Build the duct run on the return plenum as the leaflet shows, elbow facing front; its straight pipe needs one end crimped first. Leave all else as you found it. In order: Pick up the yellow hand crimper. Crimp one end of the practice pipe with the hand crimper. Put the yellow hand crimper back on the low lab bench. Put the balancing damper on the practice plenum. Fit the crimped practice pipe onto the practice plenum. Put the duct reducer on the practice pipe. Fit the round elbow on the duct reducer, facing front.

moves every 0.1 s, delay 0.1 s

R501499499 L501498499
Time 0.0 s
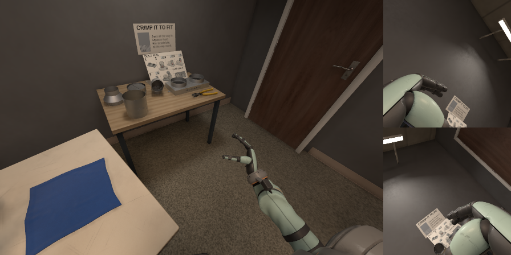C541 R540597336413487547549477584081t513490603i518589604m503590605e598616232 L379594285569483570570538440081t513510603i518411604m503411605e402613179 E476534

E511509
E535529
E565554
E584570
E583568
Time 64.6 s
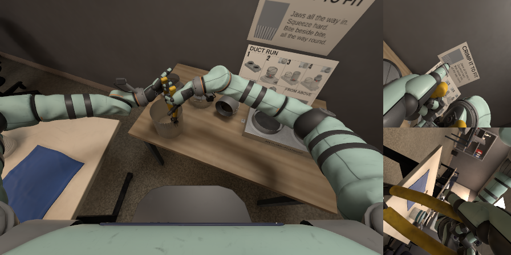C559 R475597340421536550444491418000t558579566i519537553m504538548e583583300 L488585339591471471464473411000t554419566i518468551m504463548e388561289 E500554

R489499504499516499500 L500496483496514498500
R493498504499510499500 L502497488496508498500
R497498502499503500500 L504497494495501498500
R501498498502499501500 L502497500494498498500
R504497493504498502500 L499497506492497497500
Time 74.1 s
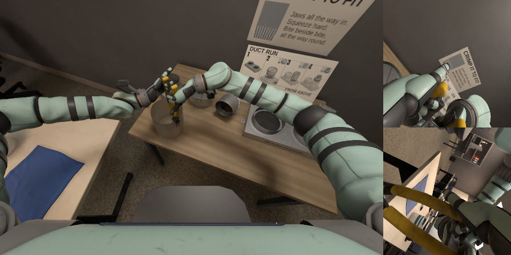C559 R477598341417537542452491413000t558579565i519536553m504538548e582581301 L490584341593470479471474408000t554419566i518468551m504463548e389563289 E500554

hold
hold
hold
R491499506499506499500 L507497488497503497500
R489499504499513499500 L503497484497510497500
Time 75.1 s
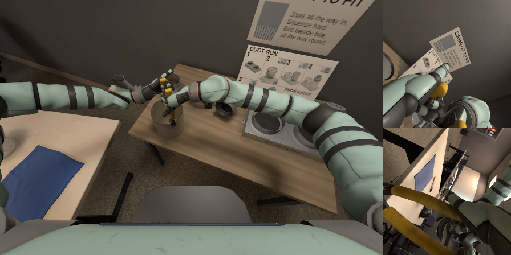C559 R474598340431536562431492428000t558579566i519536553m504538548e586579301 L486585337584469456448474418000t554419566i518468551m504463548e392555294 E500554

R504497493503498502500 L499497506492496497500
R507493495503492501500 L500493509493490497500
R509490500502486501500 L504490508496484498500
R507497504500483500500 L507496505499482500500
R504504507499484499500 L509504501500483502500
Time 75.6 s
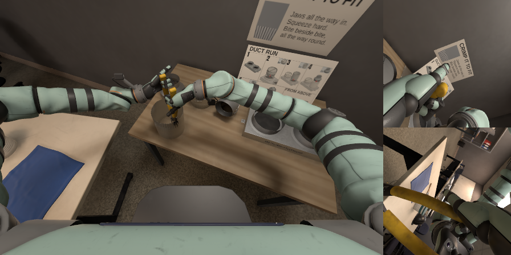C559 R477596339422533554441493419000t558579566i519536553m504537548e587582299 L487582342589464471460471413000t554419566i518468551m504463548e391557293 E500554

R497504511497490499500 L511504493501489503500
R490501513497496498500 L513500486501496503500
R491499509 L510498488
hold
hold
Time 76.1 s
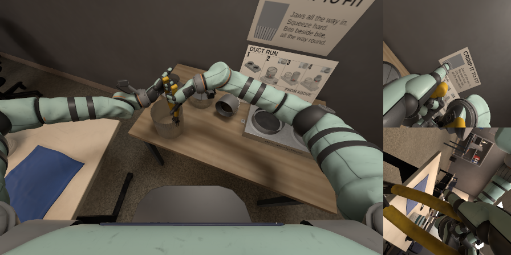C559 R476598342417537542452492413000t558579565i519537553m504537548e581581301 L490585341593470480471474408000t554419566i518468551m504463548e389563289 E500554

L510498492497498498500
hold
hold
R491499506499507499500 L506497488496504497500
R489499504499515499500 L502497484496512497500
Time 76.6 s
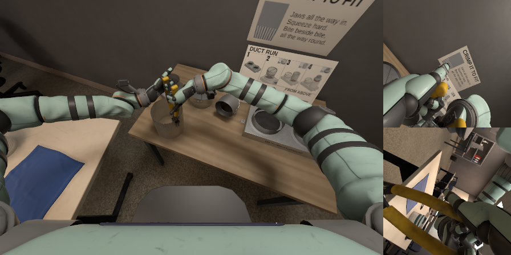C559 R476598342418536545450492414000t558579565i519537553m504537548e582582301 L490585340593470477469474408000t554419566i518468551m504463548e389562290 E500554

R488499503499517499500 L501497482496515498500
R490499504499516499500 L500497482496514498500
R493499503499510500500 L502497488496508498500
R497498502500503500500 L503497494496502498500
R501498498502500501500 L501498501494499498500
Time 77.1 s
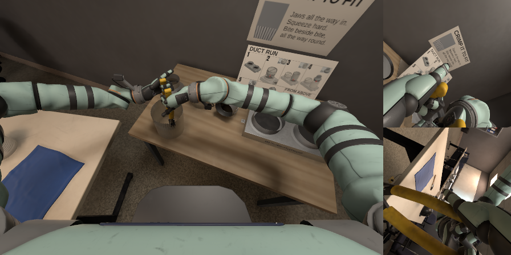C559 R474598340432537564429491430000t558579566i519536553m504537548e586578301 L486584336584469455447474419000t554419566i518468551m504463548e392555294 E500554

R504497493504498502500 L499498507492496497500
R508493494504492501500 L501493509493490497500
R510490499502485501500 L505489508495484499500
R508496504500482500500 L508496506498481501500
R505504508498482499500 L509504502501481502500
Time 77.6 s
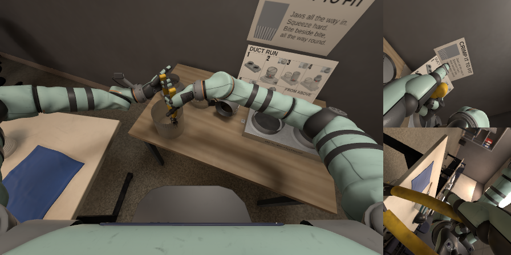C559 R477595339423533555440494420000t558579566i519536553m504537548e587581299 L487582342588464470459470414000t554419566i518468551m504463548e391557293 E500554

R497504512497488499500 L512504493502488503500
R490501513497496499500 L513500486501496503500
R491499508499500499500 L510498488
hold
hold
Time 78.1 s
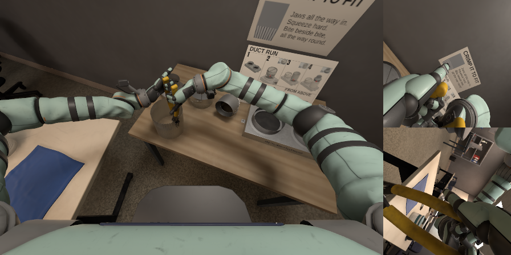C559 R476598342417537543451491413000t558579565i519536553m504537548e582581301 L490585341593470479471474408000t554419566i518468551m504463548e389563289 E500554

hold
hold
hold
R493499509
L511497491
hold
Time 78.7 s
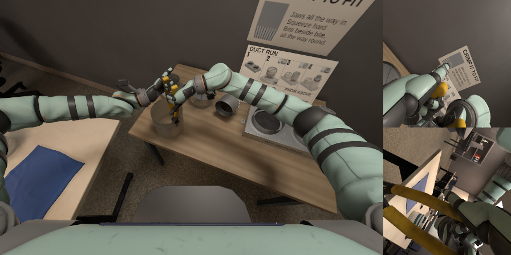C559 R477598342418536544451492414000t558579565i519536553m504537548e582582301 L490585341593471478470474408000t554419566i518468551m504463548e389562290 E500554

hold
hold
R491499506499507499500 L506497488497504497500
R489499504499515498500 L502497484496512497500
R488499503499518498500 L500497482496515497500
R489499503499517499500 L499497482496515498500
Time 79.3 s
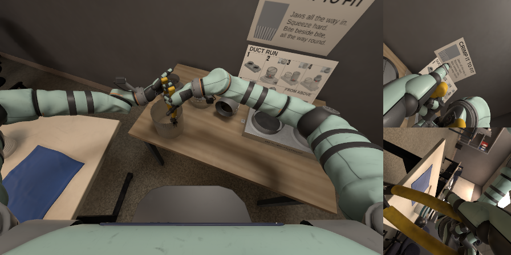C559 R475598341426537556438492422000t558579566i519536553m504537548e584581300 L488585338589470465457474413000t554419566i518468551m504463548e390558292 E500554

R493499503499510500500 L501497487496509499500
R497498502500503500500 L503498494496502498500
R501498498502500501500 L501498501494499497500
R504497493504498502500 L499498507492496497500
R508493494504491501500 L501493509493489497500
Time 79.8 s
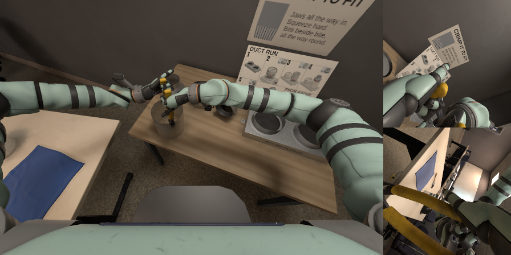C559 R474598340433535565428492431000t558579566i519536553m504537548e587576302 L486584337583466455445473421000t554419566i518468551m504463548e393555295 E500554

R510490499503484500500 L504489509496483498500
R509496504500481499500 L507495506499480500500
R505504508498482499500 L510504502500480502500e493524489
R497505511497488499500 L512504493501488503500
R490501513497495498500 L513500486501496503500
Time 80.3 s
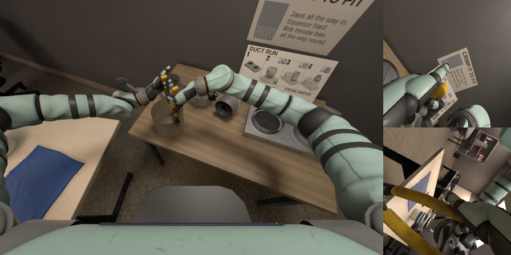C559 R477597341418535545450493414000t558579566i519536553m504537548e584581300 L489584342592465480470473409000t554419566i518468551m504463548e390561290 E500554

R492499509i500502495 L510498488
L512497488499499500500
R494498507 L511497490
hold
hold
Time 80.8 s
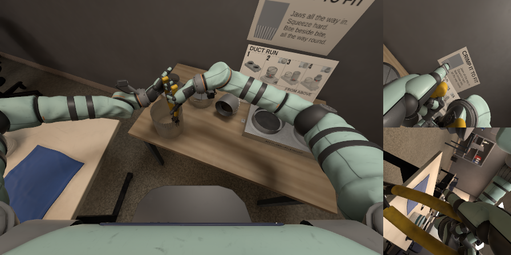C559 R477597341418537543451493413000t558579566i519537553m504537548e582581301 L489584340593470479471475408000t554419566i518468551m504463548e389562289 E500554

hold
hold
hold
R491499506499507498500 L507497487496504497500
R488499504498515498500 L503497484496512497500
R488499503498517499500 L501497482496515497500
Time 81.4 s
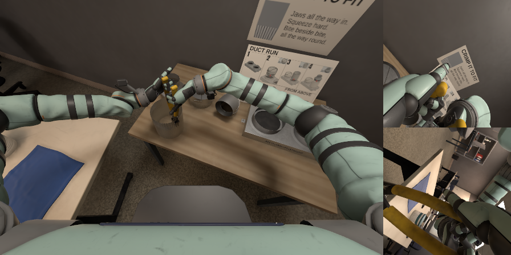C559 R476597341420536548447493416000t558579566i519537553m504537548e583581301 L489584340592470474466475409000t554419566i518468551m504463548e389560290 E500554

R489499504499516499500 L500497482496515498500
R493498504499510499500 L502497487496509499500
R497498503 L503497494496501498500
R501498498502500500500 L502498500494498497500
R504497493504498501500 L500497506492496497500
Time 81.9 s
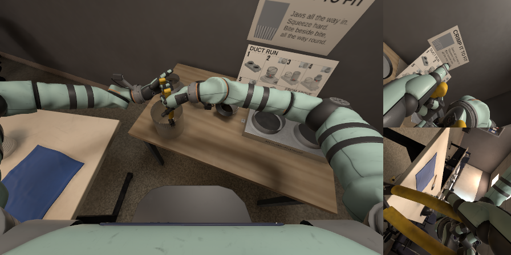C559 R474597340433537564429492430000t558579566i519537553m504537548e587575302 L486584336583468454446475419000t554419566i518468551m504463548e393554294 E500554

R507493495503492501500 L501493509493490498500
R510490500502485501500 L505490509495484498500
R509496504500481500500 L508496506498481500500
R505504508498482500500 L510504502501481502500
R497504511497489499500 L512504493502488503500
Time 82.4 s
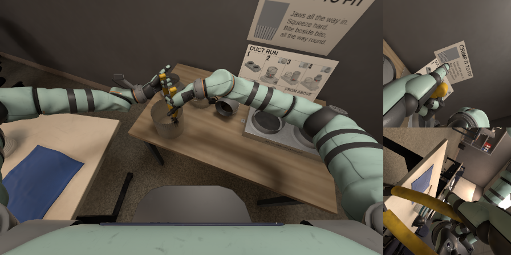C559 R477596339422534552443495418000t558579566i519536553m504537548e586581300 L487582342589463473462472412000t554419566i518468551m504463548e390559292 E500554

R490501513498496498500 L513500486501495503500
R491499509 L510498488
R493498508500500500500
hold
L510497492497498498500
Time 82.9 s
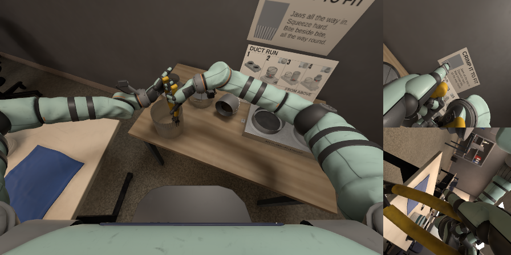C559 R476597341418537543451492413000t558579566i519537553m504537548e582580302 L490584340593469480471475408000t554419566i519468551m504463548e389563289 E500554

L510497491
hold
hold
hold
R491499506499507498500 L507497488496504497500
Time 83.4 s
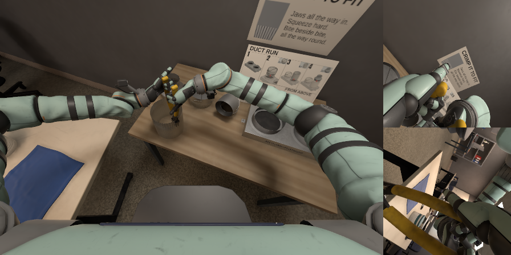C559 R477597341418536544451493413000t558579566i519537553m504537548e582581301 L489584340593470478470475408000t554419566i519468551m504463548e389562289 E500554

R489499504499515498500 L503497484496512497500
R488499504499517498500 L501497482496515498500
R489499504499516499500 L500497482496514498500
R493498504499510500500 L502497487496508498500
R497498502 L504497494
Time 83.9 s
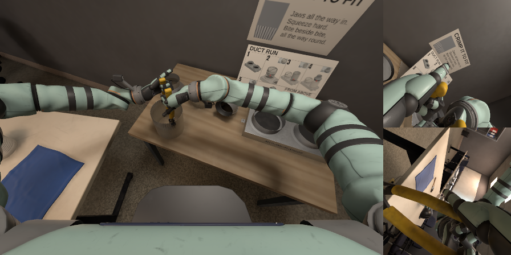C559 R474597340432536563430493429000t558579566i519537553m504537548e586577302 L486584336584469456448475418000t554419566i519468551m504463548e392555293 E500554

R501498498501500500500 L501498500494499498500
R504497494504498501500 L499497506492497497500
R507493495504492501500 L501493509493490497500
R509490500502485501500 L505490509495483498500
R508496504500481500500 L508496506498481501500
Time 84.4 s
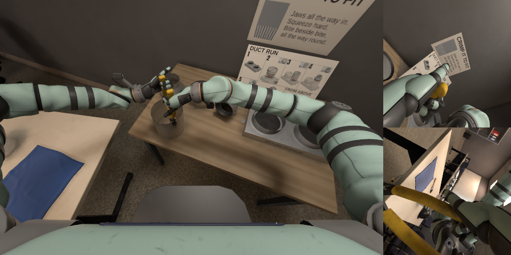C559 R476596339428534560435495424000t558579566i519536553m504537548e588577300 L486583340586463464453472416000t554419566i518468551m504463548e392556294 E500554

R505504508498482499500 L509504502500482502500
R497505511497489499500 L512504493502488503500e497519492
R490501512497496499500 L514500486502495503500e499511496
R492498508499499499500 L511498488e500506498
R494498508 Le501508499
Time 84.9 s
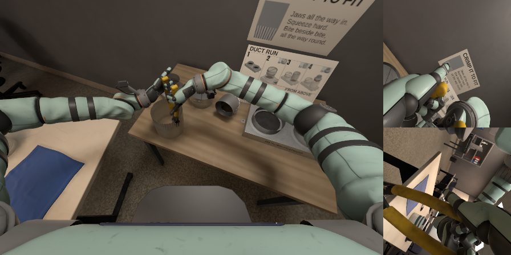C559 R477598341417537542452492413000t558579566i519537553m504537548e582580301 L490584341593468480472475407000t554419566i519468551m504463548e389563289 E500554

hold
hold
R493498508 L510497491
hold
hold
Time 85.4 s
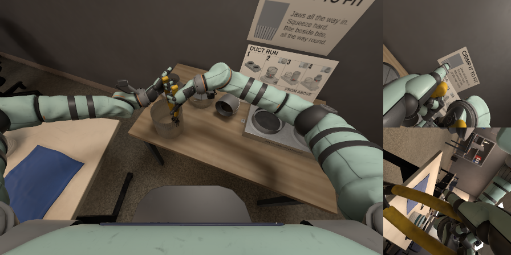C559 R477597341417536543451493413000t558579566i519537553m504537548e582581301 L489584341593470478470475408000t554419566i519468551m504463548e389562290 E500554

hold
R491499506499507498500 L507497487496504498500
R488499504498515498500 L503497483496512498500
R487499504498517498500 L501497481496515497500
R489498505499516499500 L500497482496515498500
R493498505499510499500 L502497487496509498500
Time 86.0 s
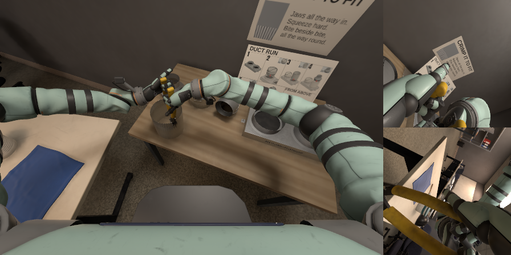C559 R474598340427537557436493423000t558579566i519537553m504537548e585579301 L487584337587469462455475414000t554419566i519468551m504463548e391556293 E500554

R497498503499503499500 L504497493
R501498498501500500500 L502498500494498498500
R504497494504498502500 L500497506492496497500
R508493495503492501500 L501493509493490497500
R510489500502485500500 L505489509495483498500
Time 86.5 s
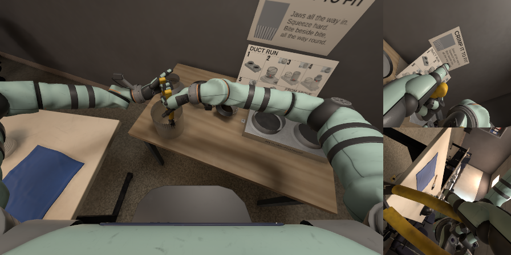C559 R474597339432534565430494429000t558579566i519536553m504537548e588576301 L485584338583465457447473420000t554419566i518468551m504463548e393555295 E500554

R509496504500481500500 L508496506498480500500
R505504508498482500500 L510504502500481502500
R496504511497489499500 L512504493501488503500
R490501513497496498500 L514500486501496503500
R492499509 L511498488500499502500
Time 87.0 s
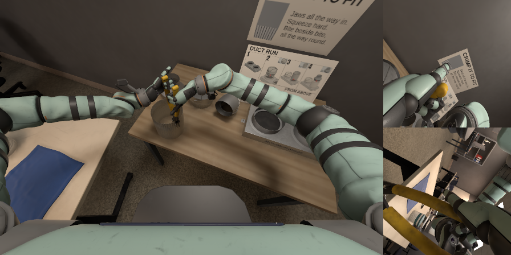C559 R477597341417536543451493413000t558579566i519536553m504537548e582581301 L489584341592466481471473408000t554419566i518468551m504463548e389563290 E500554

hold
hold
hold
hold
L510497491
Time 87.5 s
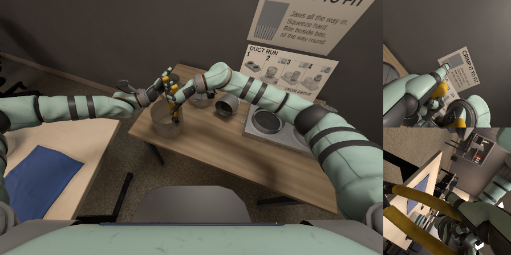C559 R477597341418537543451492413000t558579566i519537553m504537548e582580301 L490584341593470479471475408000t554419566i519468551m504463548e389562290 E500554

hold
R491499508499502498500 L509497489497500497500
R489499505499510498500 L505497486497507497500
R488499504499516499500 L502497483496513498500
R488499504499518499500 L500497481496516498500
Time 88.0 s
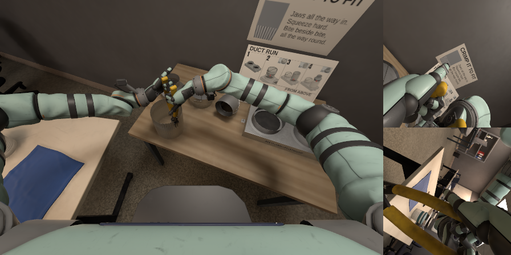C559 R476597341421537550444493417000t558579566i519537553m504537548e584581301 L488584339591470472464476410000t554419566i519468551m504463548e390559291 E500554

R490499504499515499500 L500497483496513498500
R495498504e496491505 L503497489496506498500
R499498501500501500500 L503498496495500498500
R502498496502500501500 L501498503493498497500
R505496493504496501500 L500496508492494497500
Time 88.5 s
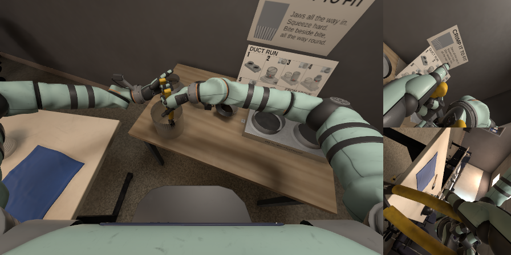C559 R474598340433536565429493430000t558579566i519536553m504537548e587576302 L486584336583468454446475420000t554419566i519468551m504463548e393555295 E500554

R508491496504488500500 L502491509494487497500
R509492501502483499500 L505491507497481498500
R508500506499481499500 L508499505500479501500
R502505510498484499500 L510504499501483503500
R493503512497491499500 L513503490501491503500e498516494
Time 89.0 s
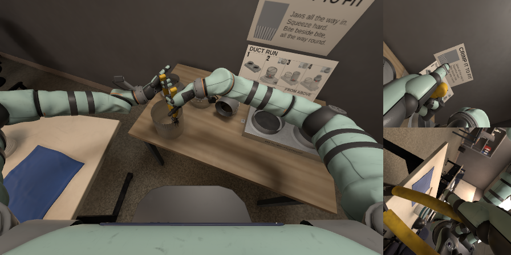C559 R477596340421535550445496417000t558579566i519536553m504537548e586581300 L487583342590463475464473410000t554419566i518468551m504463548e390560291 E500554

R490500511498497498500 L513499486501497502500
R493499509500500499500
hold
hold
hold
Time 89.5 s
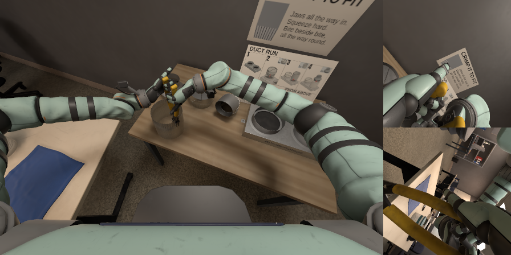C559 R476598342418538543451494413000t558579566i519537553m504537548e582580302 L489584340593469479471476407000t554419566i519468551m504463548e389562290 E500554

hold
hold
R490499506499507499500 L507497487496505498500
R488499504499515499500 L503497483496512498500
R487499504499518498500 L501497481496515498500
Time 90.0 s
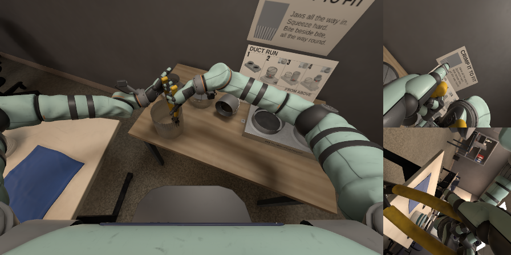C559 R476598341420537547447494415000t558579566i519537553m504537548e583581301 L489584340591469474466476409000t554419566i519468551m504463548e390560291 E500554

R489499504498517499500 L500497481496515498500
R493499504499510500500 L502497487496509498500
R497498504 L504498493
R501498499501500500500 L502498500494498497500
R504497494503499501500 L500497506492496497500
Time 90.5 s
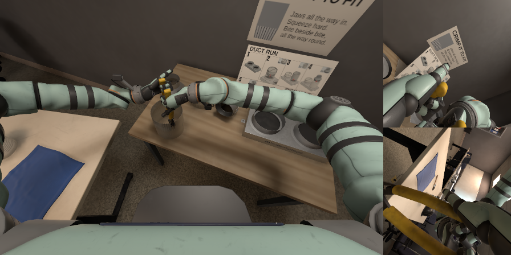C559 R474598340433537565429494430000t558579566i519537553m504537548e587575302 L486584336583468454446476419000t554419566i519468551m504463548e393554294 E500554

R507493495503492501500 L501493509493490498500
R510490499502484501500 L505490509495483498500
R509497504500481500500 L508496506498480500500
R505504508498482499500 L510504502501481502500
R496504511497489499500 L512504493502488503500
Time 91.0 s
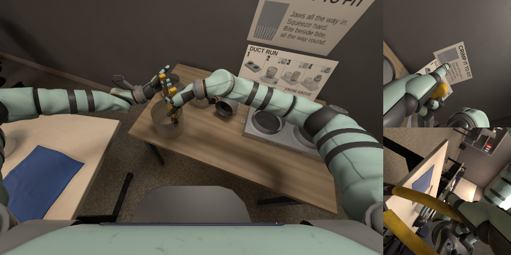C559 R477596339422534552443496418000t558579566i519536553m504537548e586580300 L487582342589462473462473412000t554419566i518468551m504463548e390559292 E500554

R490501513497496498500 L513500486501496503500
R491499509 L511498488
hold
hold
hold
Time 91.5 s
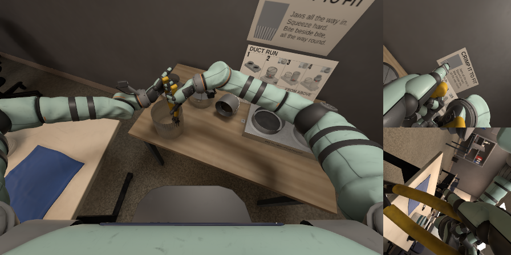C559 R476598342418538543451494413000t558579566i519537553m504537548e582580302 L490584340593469479471476407000t554419566i519468551m504463548e389563290 E500554

R493499508 L510498491
L511498490497497498500
L511497490
R491499508499502499500 L509497489496500497500
R489500506499509498500 L506497486496507497500
